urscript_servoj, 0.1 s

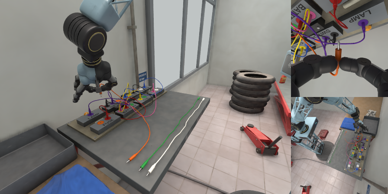R joints 4 51 31 97 -84 57 37, 840 88 180, 41 -47 -78, 75 66 1, 2, tips 0 -15 159, 30 101 174, 0 10 160, -30 95 176. Torso joints 633. Base. Camera 416 526 378, 39 -84 -39, -91 -40 -5
servoj([0.0718, 0.8842, 0.5482, 1.6956, -1.4703, 0.9938, 0.6423])
rq_move(252)
set_thumb([0.000, -0.015, 0.159])
set_index([0.030, 0.101, 0.174])
set_middle([0.000, 0.010, 0.160])
set_ring([-0.030, 0.095, 0.176])
set_torso([0.633])
set_base([0.000, 0.000, 0.0000])

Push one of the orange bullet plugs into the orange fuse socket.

servoj([-0.0280, 0.9970, 0.4960, 1.5899, -1.4913, 1.1243, 0.7733])
rq_move(255)
set_thumb([0.000, -0.003, 0.150])
set_index([0.030, 0.100, 0.174])
set_middle([0.000, -0.009, 0.148])
set_base([0.000, 0.000, 0.0002])
